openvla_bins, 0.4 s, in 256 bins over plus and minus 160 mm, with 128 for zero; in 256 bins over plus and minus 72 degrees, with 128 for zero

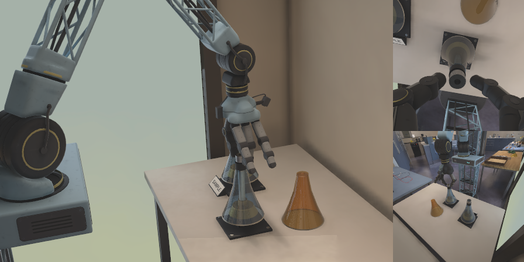R 122 65 1684, 7 93 36, 41 30 -86, 40, tips 0 -33 176, 30 121 160, 0 30 178, -30 118 163. Base. Camera 902, -7 -93 -36

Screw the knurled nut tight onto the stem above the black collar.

129 128 129 123 57 101 65 128 128 128 128 128 128 128 128 128 128 131 125 128 128 128
